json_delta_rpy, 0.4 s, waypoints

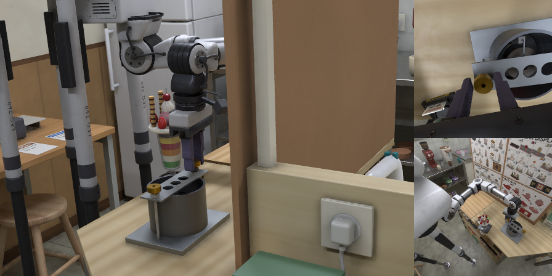R 547 -367 127, -1 1 -100, -6 -100 -1, 33. Base. Camera 1065 -1463 551, -39 87 -29, 92 39 -6

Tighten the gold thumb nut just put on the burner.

{"arm": {"position": {"x": 0.2, "y": 0.1, "z": -0.1}, "rotation": {"roll": 0.1, "pitch": -0.3, "yaw": 52.9}}, "base": {"forward": -0.1, "left": -0.1, "turn_left": 0.0}}
